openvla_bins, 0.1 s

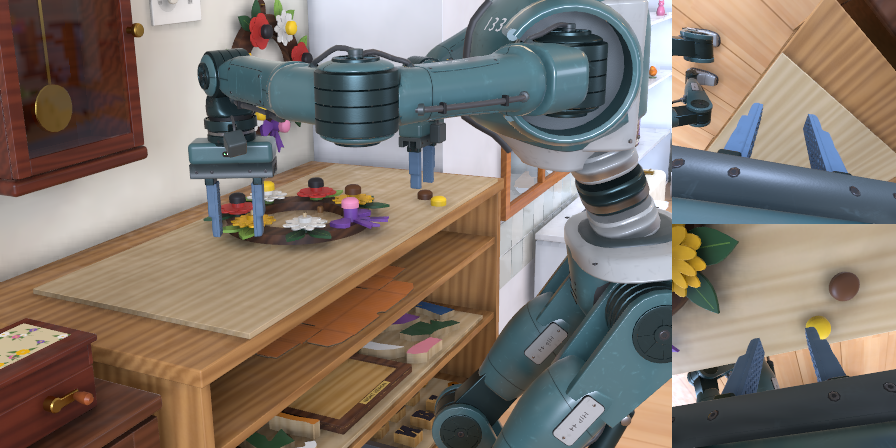R 170 -88 1778, 4 96 28, 51 -26 82, 46. L -134 4 1235, 4 96 29, -100 2 7, 46. Base. Camera 492, -4 -96 -28

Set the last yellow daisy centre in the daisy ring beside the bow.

134 131 134 128 128 128 107 128 128 128 128 128 128 106 128 128 128
